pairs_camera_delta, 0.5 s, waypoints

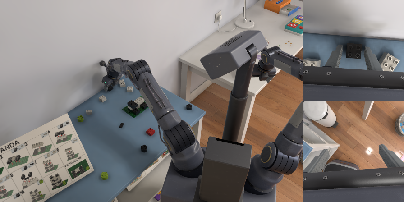R 521 -104 1517, 2 41 91, 100 -4 0, 110. L -252 -86 1825, -27 49 83, 68 -51 52, 47. Base. Camera 1193, -3 -73 -68

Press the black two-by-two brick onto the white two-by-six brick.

R: position x=+0 y=+0 z=+0 rotation rx=+0.0 ry=+0.0 rz=+0.0 | L: position x=+0 y=+0 z=+0 rotation rx=+0.2 ry=-0.2 rz=+0.2 grip=-47 | base forward=+0 left=+0 turn_left=+0.0
